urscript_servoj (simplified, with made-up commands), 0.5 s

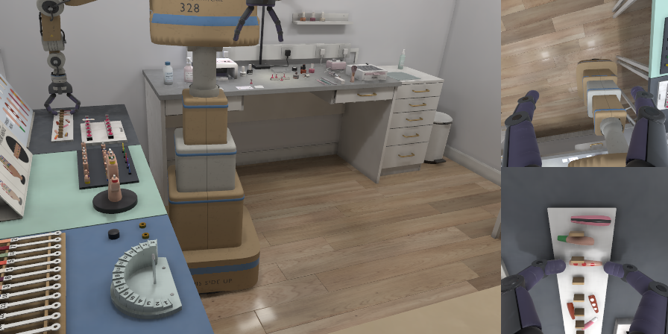R joints 5 79 -127 79 32 -2 -1, -89 -595 769, 0 0 -100, -12 99 0, 48, tips 0 -32 130, 0 32 130. L joints 125 12 -104 91 -83 34 -103, 386 136 1187, 0 0 -100, 0 -100 0, 126, tips 0 75 146, 0 -74 147. Torso joints 612. Base. Camera 1802 -174 1412, -88 19 -43, 19 98 5
right: servoj([0.0801, 1.3742, -2.2154, 1.3850, 0.5593, -0.0430, -0.0090])
right: rq_move(159)
right: set_thumb([0.000, -0.032, 0.130])
right: set_index([0.000, 0.032, 0.130])
left: servoj([2.1795, 0.2047, -1.8218, 1.5806, -1.4516, 0.5894, -1.8058])
left: rq_move(0)
left: set_thumb([0.000, 0.075, 0.146])
left: set_index([0.000, -0.074, 0.147])
set_torso([0.612])
set_base([0.000, 0.000, 0.0000])

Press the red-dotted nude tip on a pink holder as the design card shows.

right: servoj([0.0734, 1.3598, -2.2130, 1.3660, 0.5607, -0.0419, 0.0018])
right: rq_move(207)
right: set_thumb([0.000, -0.025, 0.129])
right: set_index([0.000, 0.024, 0.129])
left: servoj([2.1797, 0.2035, -1.8216, 1.5800, -1.4518, 0.5897, -1.8053])
set_base([0.000, 0.000, 0.0003])
